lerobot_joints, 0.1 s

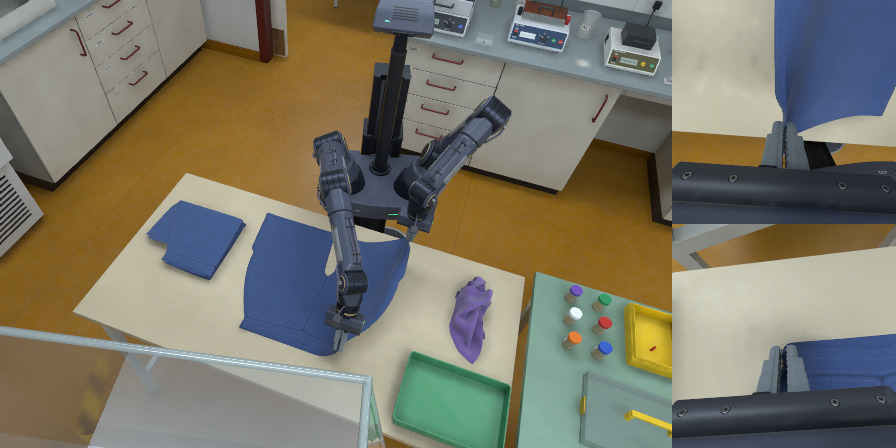R joints -14 72 -8 40 -31 49 40, 768 -109 75, 47 -10 -87, -27 -96 -3, 6. L joints -9 22 17 115 -29 56 29, 372 106 138, 0 -1 -100, -27 -96 1, 3. Torso joints 484. Base. Camera 1387 -131 1410, -63 -1 -77, -8 100 5
{"right_j1.pos": -13.9, "right_j2.pos": 71.7, "right_j3.pos": -7.6, "right_j4.pos": 39.5, "right_j5.pos": -30.7, "right_j6.pos": 48.5, "right_j7.pos": 40.1, "right_grip.pos": 6, "left_j1.pos": -9.2, "left_j2.pos": 22.1, "left_j3.pos": 16.7, "left_j4.pos": 115.5, "left_j5.pos": -29.4, "left_j6.pos": 55.8, "left_j7.pos": 29.2, "left_grip.pos": 2, "t1.pos": 484.1, "forward.pos": 0.0, "left.pos": 0.0, "turn_left.pos": 0.0}

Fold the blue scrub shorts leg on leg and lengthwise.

{"right_j1.pos": -13.2, "right_j2.pos": 69.8, "right_j3.pos": -6.9, "right_j4.pos": 40.8, "right_j5.pos": -30.0, "right_j6.pos": 48.4, "right_j7.pos": 39.1, "right_grip.pos": 6, "left_j1.pos": -12.3, "left_j2.pos": 21.4, "left_j3.pos": 18.1, "left_j4.pos": 113.3, "left_j5.pos": -28.3, "left_j6.pos": 60.3, "left_j7.pos": 31.1, "left_grip.pos": 0, "t1.pos": 484.1, "forward.pos": -0.2, "left.pos": -0.1, "turn_left.pos": 0.0}
